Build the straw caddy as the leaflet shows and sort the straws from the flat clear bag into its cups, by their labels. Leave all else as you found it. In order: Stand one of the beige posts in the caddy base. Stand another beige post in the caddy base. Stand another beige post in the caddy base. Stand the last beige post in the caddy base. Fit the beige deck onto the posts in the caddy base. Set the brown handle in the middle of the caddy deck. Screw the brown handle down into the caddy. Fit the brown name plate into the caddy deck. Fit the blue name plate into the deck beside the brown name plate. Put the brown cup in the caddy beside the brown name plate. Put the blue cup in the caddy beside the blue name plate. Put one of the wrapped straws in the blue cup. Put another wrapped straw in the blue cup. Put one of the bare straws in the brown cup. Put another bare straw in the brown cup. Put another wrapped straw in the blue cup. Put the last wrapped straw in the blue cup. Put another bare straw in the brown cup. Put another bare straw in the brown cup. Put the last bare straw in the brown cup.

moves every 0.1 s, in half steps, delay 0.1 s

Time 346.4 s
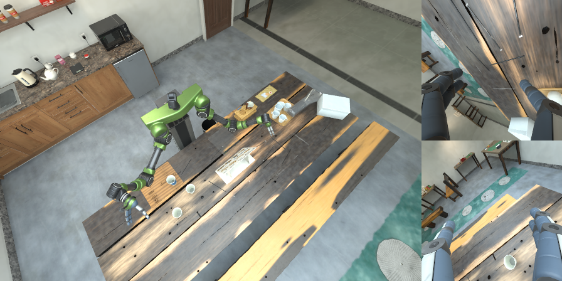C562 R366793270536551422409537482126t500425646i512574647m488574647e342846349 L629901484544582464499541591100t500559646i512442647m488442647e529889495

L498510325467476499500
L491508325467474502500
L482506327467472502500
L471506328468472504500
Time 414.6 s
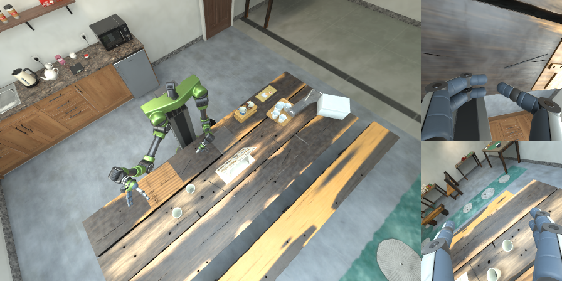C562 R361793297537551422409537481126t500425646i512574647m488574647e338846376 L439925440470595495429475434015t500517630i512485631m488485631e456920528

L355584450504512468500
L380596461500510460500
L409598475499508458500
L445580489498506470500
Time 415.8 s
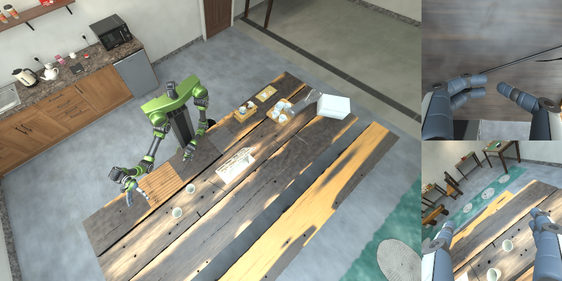C562 R361793297537551422409537481126t500425646i512574647m488574647e338846376 L410948430500600500419500441015t500517630i512485631m488485631e450919519

L502554499
L502562499
L503556500
L501544502
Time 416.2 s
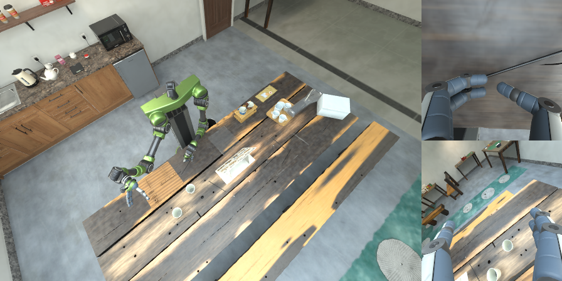C562 R361793297537551422409537481126t500425646i512574647m488574647e338846376 L410955430500600500419500441015t500517630i512485631m488485631e451919520

L501530502
L500520503
hold
hold
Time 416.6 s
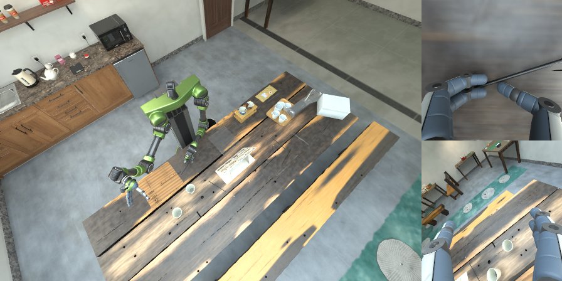C562 R361793297537551422409537481126t500425646i512574647m488574647e338846376 L410961429500600500419500441015t500517630i512485631m488485630e451919521

Lm500499503
hold
hold
Lt500500501
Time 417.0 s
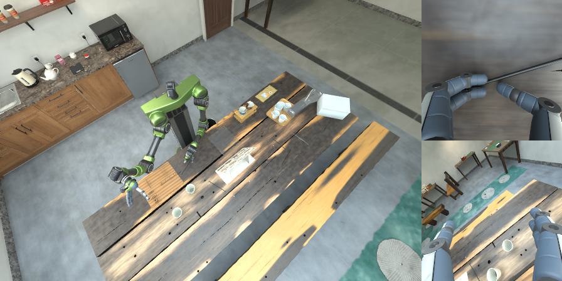C562 R361793297537551422409537481126t500425646i512574647m488574647e338847376 L410961429500600500419500441014t500516629i512485631m488485631e451919521

hold
hold
L501502502500498500500t500496501i500505500m500506500
hold
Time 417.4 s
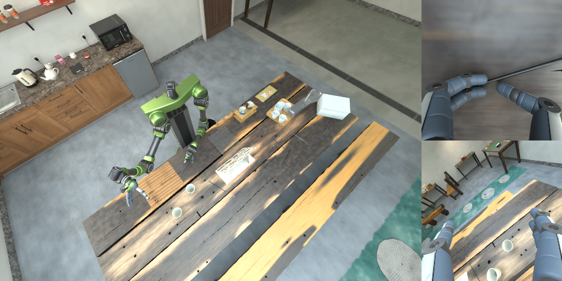C562 R361793297537551422409537481126t500425646i512574647m488574647e338846376 L410961429500600500419500441014t500516629i512485631m488485631e451919521

Lt500496501i500505500m500506500
L502502503t500496500i500505499m500506499
L502496503t500496500i500505499m500506499
L502488503t500496501i500505500
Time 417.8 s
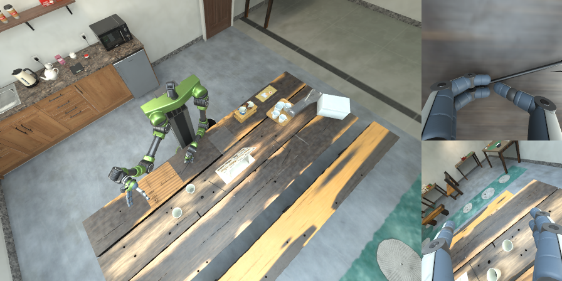C562 R361793297537551422409537481126t500425646i512574647m488574647e338846376 L410961429500600500420500441003t500511629i512490631m488492631e451919521

L502470503t500496501
L500452503t500498499i500502499
L500436503t500497497i500503498m500503499
L500430503t500495495i500505496m500505497
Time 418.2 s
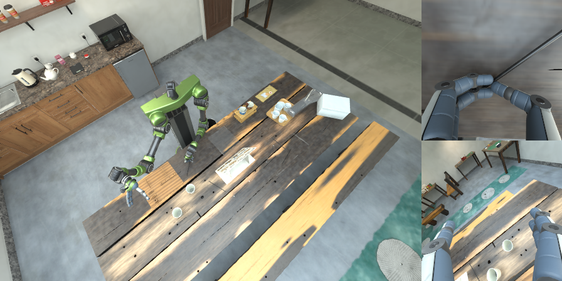C562 R361793297537551422409537481126t500425646i512574647m488574647e338846376 L410958429500600500420500441000t500507630i512493631m488496630e451919521

L500434503t500496497m500503498
L500446503t500496498i500505497m500503499
L500466503
L501482502t500499500i500504498m500501500
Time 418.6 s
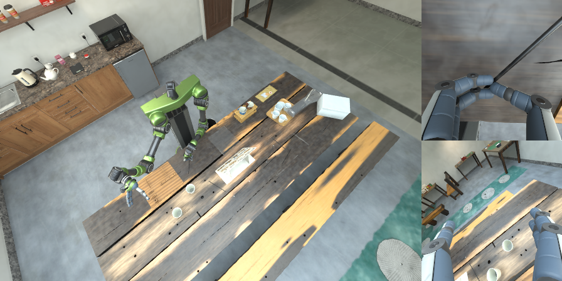C562 R361793297537551422409537481126t500425646i512574647m488574647e338846376 L410949429500600500420500441000t500506628i512494631m488498629e450919518

hold
Lt500499500
L500498503
hold
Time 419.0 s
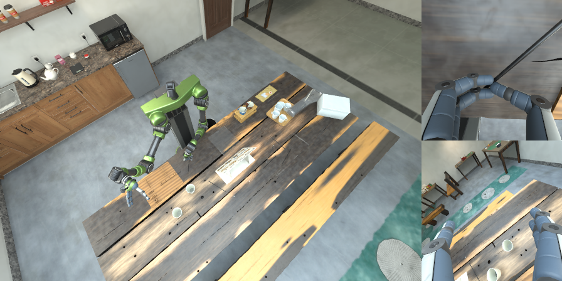C562 R361793297537551422409537481126t500425646i512574647m488574647e338846376 L410946429500600500420500441000t500506628i512494631m488498630e450919517

L505492496499500498500
L517480483492504496500
L535458460484508492500
L557432436473514487500
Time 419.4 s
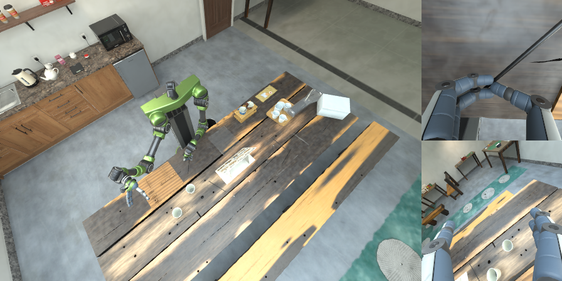C562 R361793297537551422409537481126t500425646i512574647m488574647e338846376 L411945428501600499419500441000t500506628i512494631m488498630e450918517

L577410419467518482500
L591398411462522478500
L598394411461522477500
L602392416459520475500
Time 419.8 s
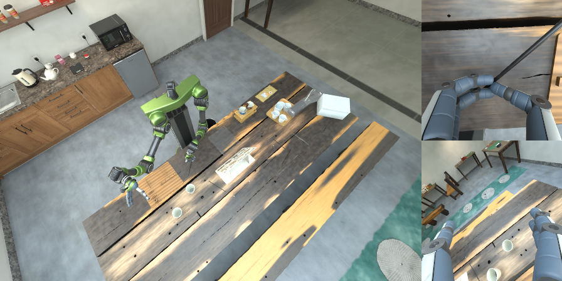C562 R361793297537551422409537481126t500425646i512574647m488574647e338846376 L421933416508598483414498449000t500506628i512494631m488498630e450917510

L607392419458518474500
L611392424458516474500
L614394429459514471500
L618396434459512471500t500498499i500503498
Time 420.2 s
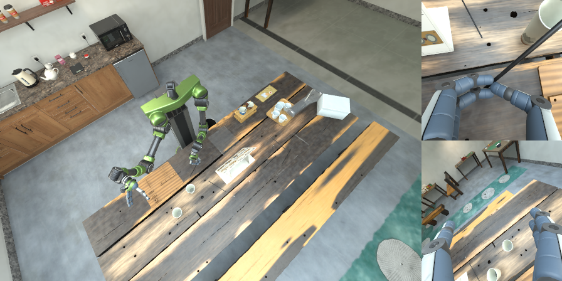C562 R361793297537551422409537481126t500425646i512574647m488574647e338846376 L436917403516591463409499458000t500506628i512494631m488498630e452915502

L623398437458512469500
L629402446458510469500
L636406452458508466500
L640412462460506465500
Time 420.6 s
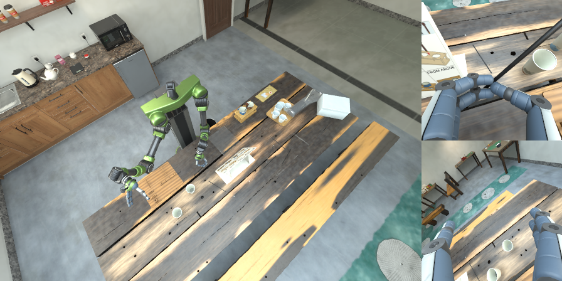C562 R361793297537551422409537481126t500425646i512574647m488574647e338846376 L458899390527575439407505465000t500506628i512494631m488498630e456913496

L646416470461504464500
L651422479463502463500
L656428490467500462500t500497499
L660434502470500460500t500498499
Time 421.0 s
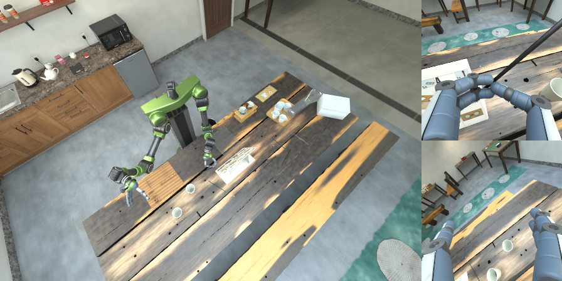C562 R361793297537551422409537481126t500425646i512574647m488574647e338846376 L481885383537554424407515466000t500506628i512494631m488498630e463911493

L663440512475498459500
L664448524478496457500
L665456533481496457500
L663460544484494457500
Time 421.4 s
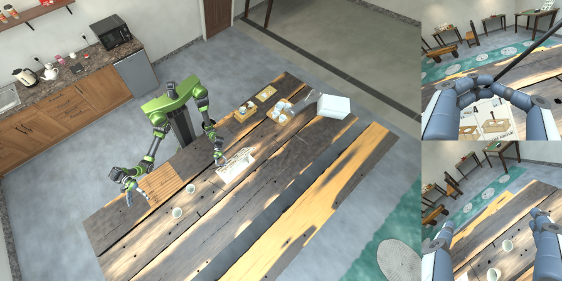C562 R361793297537551422409537481126t500425646i512574647m488574647e338846376 L507874383547532418412530462000t500506628i512494631m488498630e471910494

L663464554488494457500
L662468562490494455500
L658472570493494456500
L657474579495492456500
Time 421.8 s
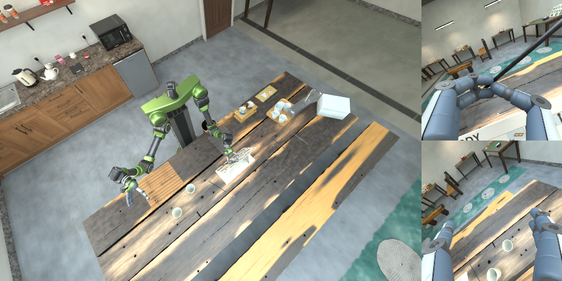C562 R361793297537551422409537481126t500425646i512574647m488574647e338846376 L534868390554513417423547457000t500506628i512494631m488498630e480910497

L628478570497492465500
L581486547498494477500
hold
L510496510
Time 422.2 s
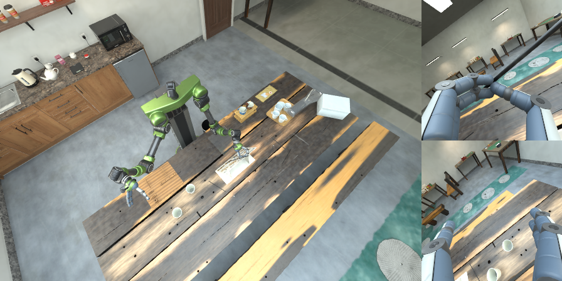C562 R361793298537551422409537481126t500425646i512574647m488574647e338846376 L555864401558500419435560453000t500506628i512494631m488498630e487909501

hold
hold
hold
hold
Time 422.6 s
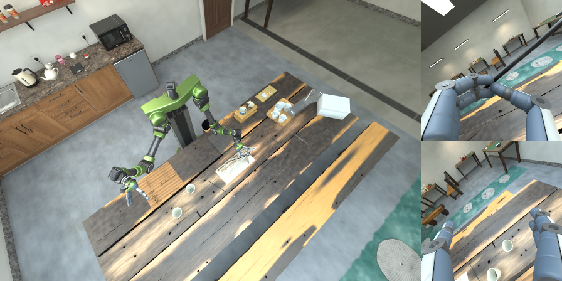C562 R361793297537551422409537481126t500425646i512574647m488574647e338846376 L557864401559498419437561453000t500506628i512494631m488498630e487909501

hold
hold
hold
L545492534501498487500
L590484565500496473500
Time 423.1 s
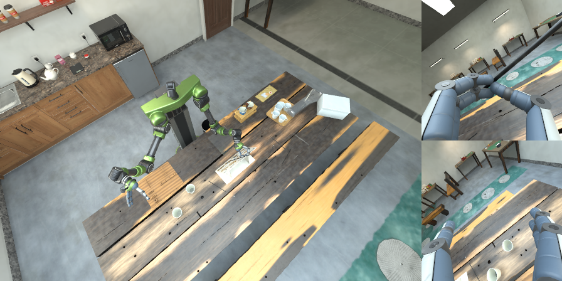C562 R361793297537551422409537481126t500425646i512574647m488574647e338846376 L557864402559498419437561453000t500506628i512494631m488498630e487909501

L628478594502492462500
L638476607501492457500
L634476615503490456500
L627478620504490458500
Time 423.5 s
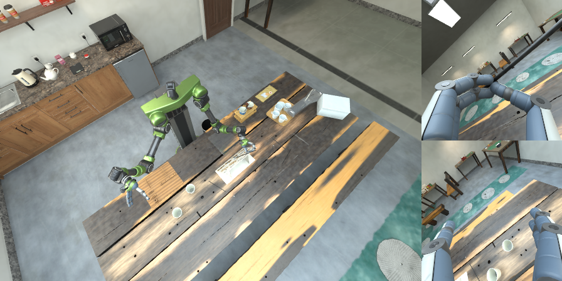C562 R361793297537551422409537481126t500425646i512574647m488574647e338846376 L573861413560489421449571451000t500506628i512494631m488498630e493908505

L620476627505488456500
L615476634508488457500
L608480641511488457500
L600484647514490458500
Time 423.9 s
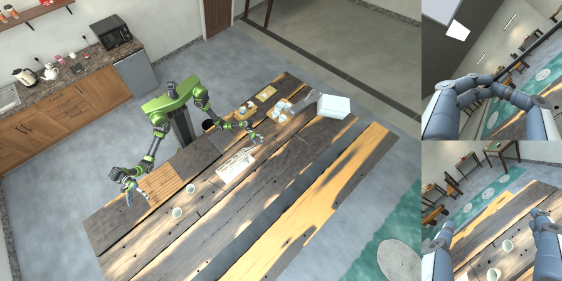C562 R361793297537551422409537481126t500425646i512574647m488574647e338846376 L591857429560477423468581451000t500506628i512494631m488498630e500906512

L592488653515490457500
L581492659518492457500
L570498664524494458500
L560502670526496458500
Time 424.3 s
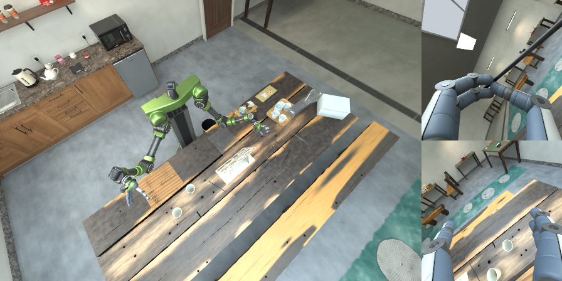C562 R361793297537551422409537481126t500425646i512574647m488574647e338846376 L609855456557468424494590457000t500506628i512494631m488498630e507903521

L545510673529498462500
L534516676530498463500
L520522676532500466500
L508526677535504467500
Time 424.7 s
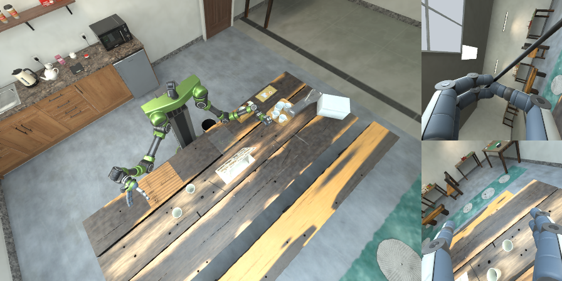C562 R361793298537551422409537481126t500425646i512574647m488574647e338846376 L618856483551468420516595472000t500506628i512494631m488498630e512901532

L497528676535506470500
L487532675536506471500
L478532673534506472500
L472534672534506472500
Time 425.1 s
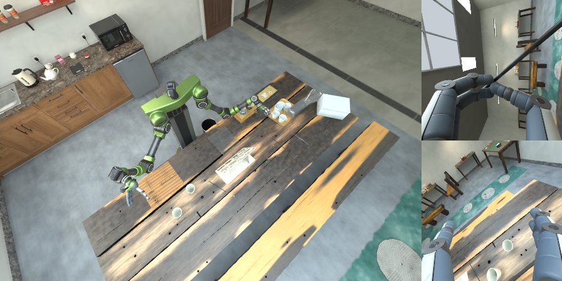C562 R361793298537551422409537481126t500425646i512574647m488574647e338846376 L618861510543475413532594489000t500506628i512494631m488498630e514898545

L468534672533504474500i500504497m500502499
L465532672533504474500
L461532670533502474500
L460532668534500475500m500501500
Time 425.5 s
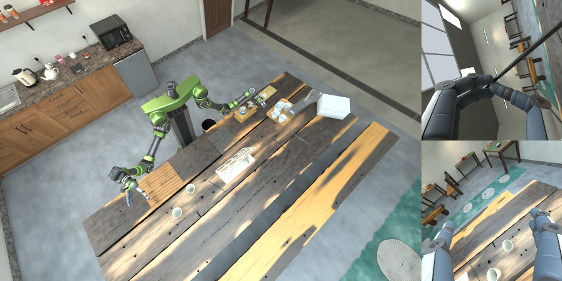C562 R361793298537551422409537481126t500425646i512574647m488574647e338846376 L614866538538486409546589505000t500506628i512494631m488498630e513895557

L460532668532496476500m500502499
L459530664532496476500m500501500
L459528651528494477500
L463524629526494481500
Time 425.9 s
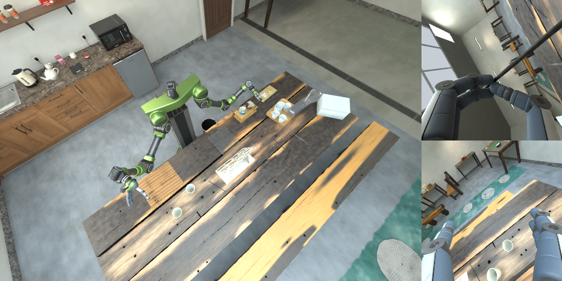C562 R361793298537551422409537481126t500425646i512574647m488574647e338846376 L609871561537496407557580519000t500506628i512494631m488498630e510892569

L471520596519496486500
L478512565513496491500m500502499
L489506535t500497499i500505497
L493502518
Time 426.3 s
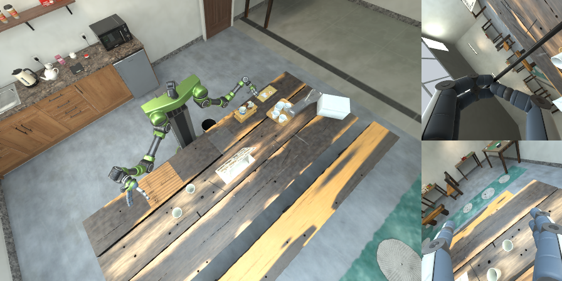C562 R361793298537551422409537481126t500425646i512574647m488574647e338846376 L603876582539504408564570531000t500506628i512494631m488498630e508890576

Lt500498499i500504497m500501499
hold
hold
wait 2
L497500500
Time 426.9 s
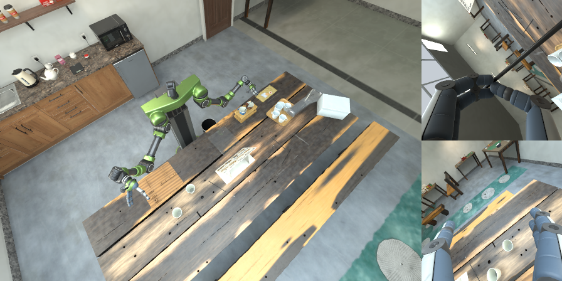C562 R361793298537551422409537481126t500425646i512574647m488574647e338846376 L602876585540505409565569532000t500506628i512494631m488498630e507890577

hold
hold
L497498500
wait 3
L500518500501502502500
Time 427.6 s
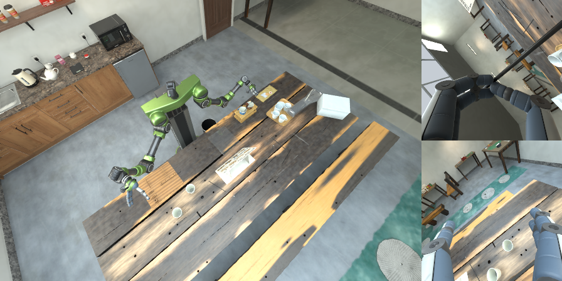C562 R361793298537551422409537481126t500425646i512574647m488574647e338846376 L602876584540505409565569532000t500506628i512494631m488498630e507890577

L500538500500502503500
L497572502
L493598508
L488620511
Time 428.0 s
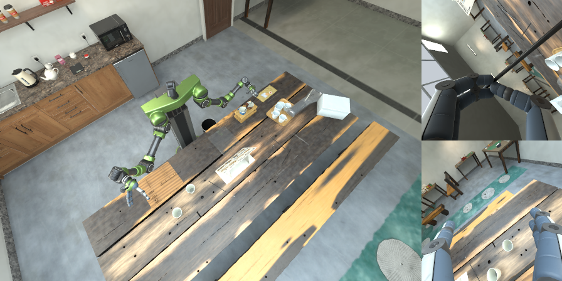C562 R361793298537551422409537481126t500425646i512574647m488574647e338846376 L602883584539505408564570532000t500506628i512494631m488498630e506891576

L484626512
L484616512
L487596509
L490570507
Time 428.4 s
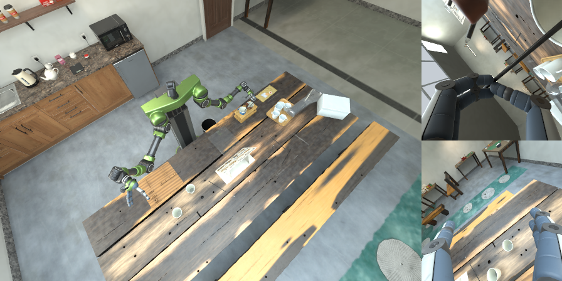C562 R361793298537551422409537481126t500425646i512574647m488574647e338846376 L600902586539505408564570531000t500506628i512494631m488498630e503894575

L494544505t500499500i500503498
L495524504i500501499m500501500
Lt500501500i500499500m500499500
Lt500502500i500498500m500498500
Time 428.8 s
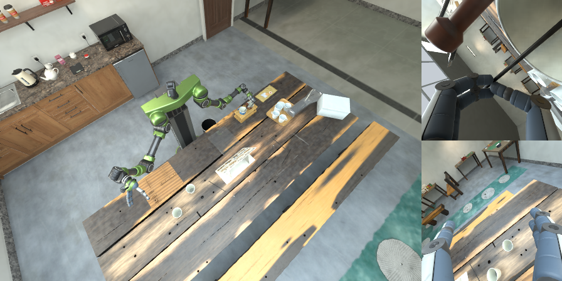C562 R361793298537551422409537481126t500425646i512574647m488574647e338846376 L599910586539505408564570532000t500506629i512493632m488497630e502895574

Lt500504500i500496500m500496500
Lt500505500i500495500m500495500
Lt500507500i500493499m500490500
hold
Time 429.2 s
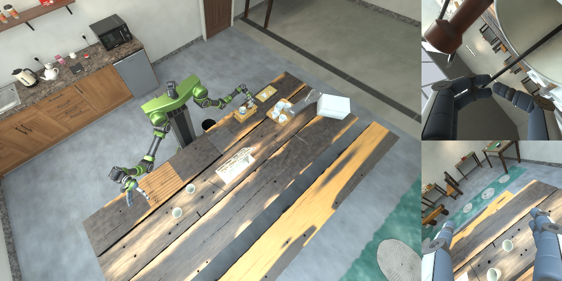C562 R361793298537551422409537481126t500425646i512574647m488574647e338846376 L599910586540505408564570532003t500511629i512489632m488493630e502895574

Lt500504501m500494501
Lm500497501
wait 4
L501478504
L505452504503504500500
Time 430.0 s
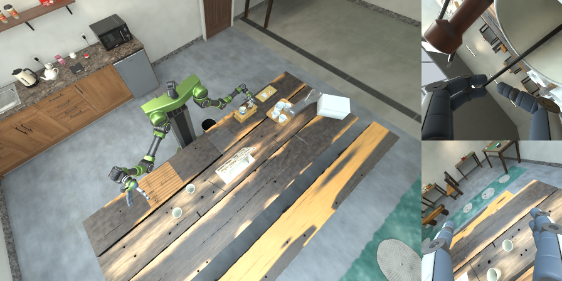C562 R361793298537551422409537481126t500425646i512574647m488574647e338846376 L599910586539505408564570532014t500516630i512485631m488485631e502895574

L516410495519518499500
L529384472536536496500
L544380418547552493500
L556400363549558492500
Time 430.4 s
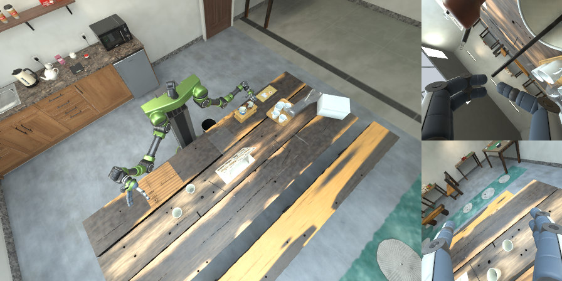C562 R361793298537551422409537481126t500425646i512574647m488574647e338846376 L601899585533512406567567532014t500516630i512485631m488485631e506891576

L559434316540554493500
L556462293529544492500
L548484281519536491500
L540496277511528492500
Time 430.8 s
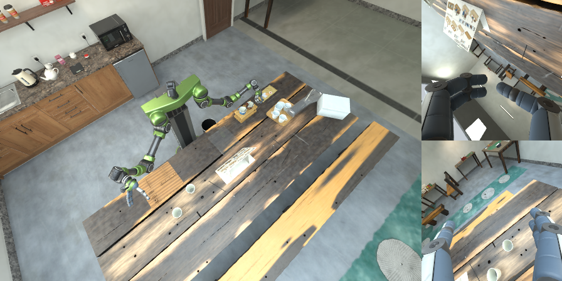C562 R362793298537551422409537481126t500425646i512574647m488574647e338846376 L610887560505534406578557525014t500516630i512485631m488485631e521882568

L532502276509526491500
L525506276507524490500
L519506275509524489500
L512506273511524487500
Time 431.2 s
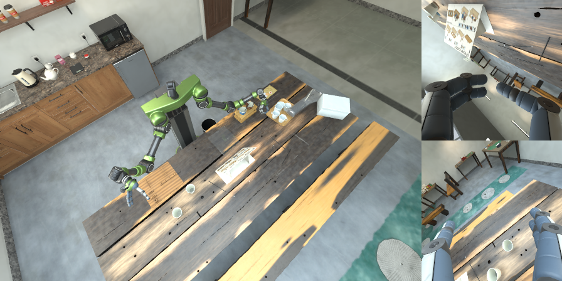C562 R361793298537551422409537481126t500425646i512574647m488574647e338846376 L615887529494540408583552517014t500516630i512485631m488485631e526884551

L504506272514526485500
L497504272516528481500
L488502273519530479500
L479498275522532476500
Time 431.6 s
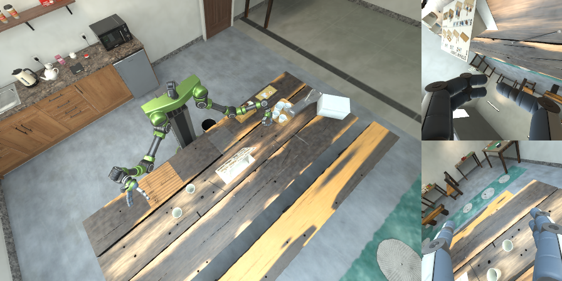C562 R361793298537551422409537481126t500425646i512574647m488574647e338846376 L617889492484546413589545508014t500516630i512485631m488485631e529883533

L466496274526534474500
L453494277529534472500
L435492282529534469500
L417492288526534468500
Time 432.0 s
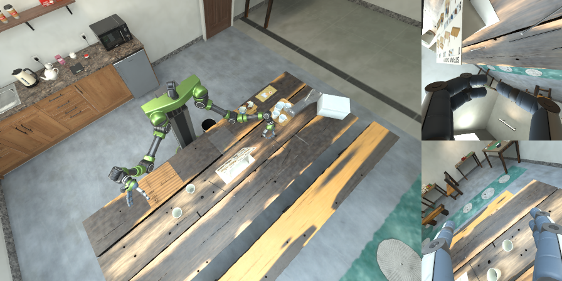C562 R361793298537551422409537481126t500425646i512574647m488574647e338846376 L613889456475559423594533496014t500516630i512485631m488485631e530879514

L397498298523532471500
L379504308517530473500
L365510319512528476500
L355518329507526480500
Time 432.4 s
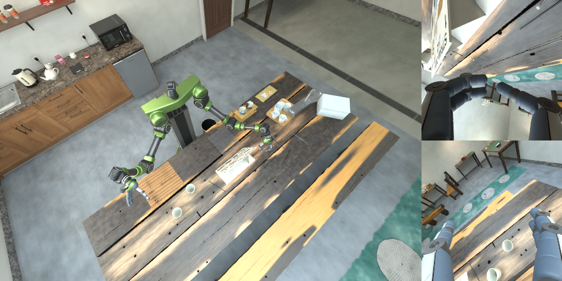C562 R361793297537551422409537481126t500425646i512574647m488574647e338847376 L597889418474575440596517480014t500516630i512485631m488485631e524877494

L348524336505526479500
L343530340503528478500
L341532344504532475500
L338534346506534474500
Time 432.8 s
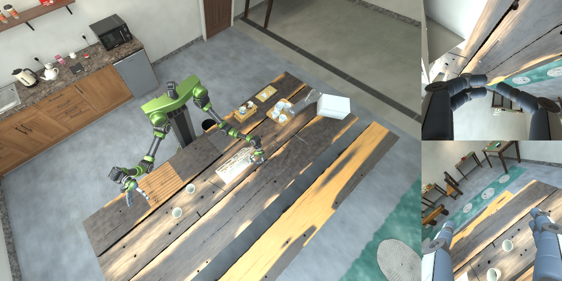C562 R361793297537551422409537481126t500425646i512574647m488574647e338846376 L573893391475581447594507466014t500516630i512485631m488485631e512880480

L336534347508538470500
L333534350508542464500
L328534356514546458500
L321536363516550454500
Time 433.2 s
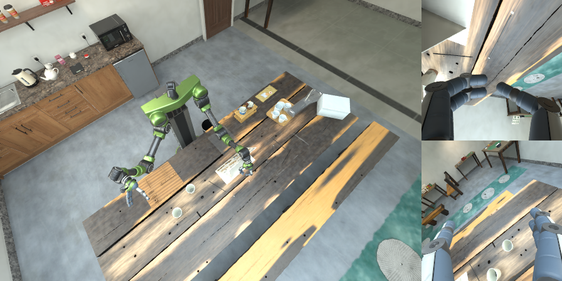C562 R361793297537551422409537481126t500425646i512574647m488574647e338846376 L547899366478587455585494447014t500516630i512485631m488485631e498880468

L312536375519554449500
L304542391523556446500
L297552418527554446500
L296566451528550450500
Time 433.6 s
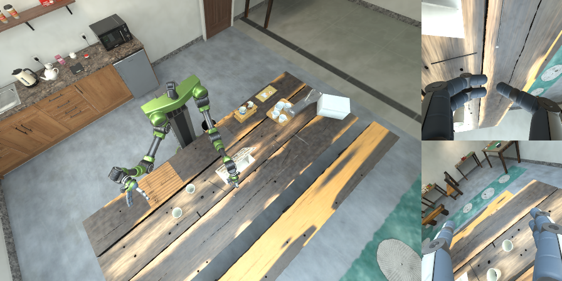C562 R361793297537551422409537481126t500425646i512574647m488574647e338846376 L518906345492595469562481424014t500516630i512485631m488485631e482873455

L307592500530536463500
L330616545529520479500
L363634590526498498500
L391640619524482512500
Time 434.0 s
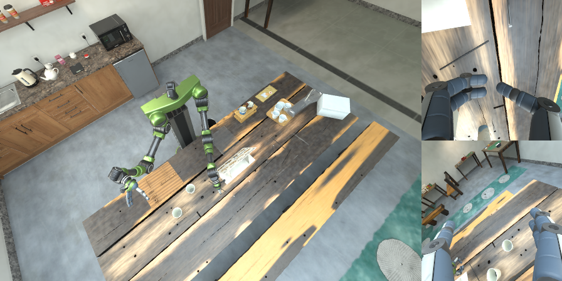C562 R361793297537551422409537481126t500425646i512574647m488574647e338847376 L490916340508598483539481410014t500516630i512485631m488485631e464874452

L421626629519472519500
L440606621514470519500
L462576587509476513500
L481554551506486508500
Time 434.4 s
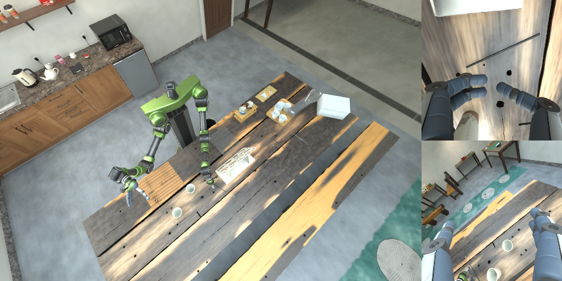C562 R361793297537551422409537481126t500425646i512574647m488574647e338846376 L472938358505600496547495412014t500516630i512485631m488485631e457891464

L492530523
hold
hold
hold
